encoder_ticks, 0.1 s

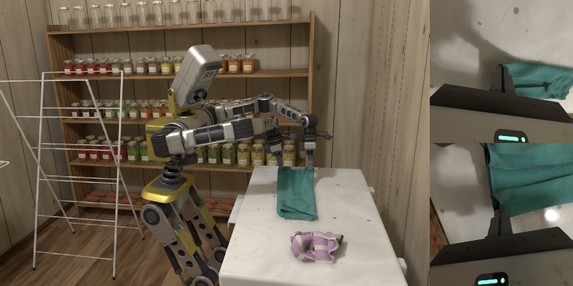R joints 100 -15 -102 72 -90 78 -106, 423 158 919, 24 1 -97, 22 -97 4, 2. L joints 101 35 -108 77 -75 72 48, 549 180 920, 8 -15 -98, 15 -97 16, 3. Torso joints 368. Base. Camera 724 -1401 1535, -35 89 -30, 93 36 -4
3189,1876,891,2868,1026,2936,847,2,3200,2450,822,2928,1200,2868,2592,3,368,0,0,2048

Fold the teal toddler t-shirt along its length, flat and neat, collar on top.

3215,1876,923,2862,1046,2952,849,0,3235,2460,828,2939,1202,2906,2597,4,369,0,0,2048
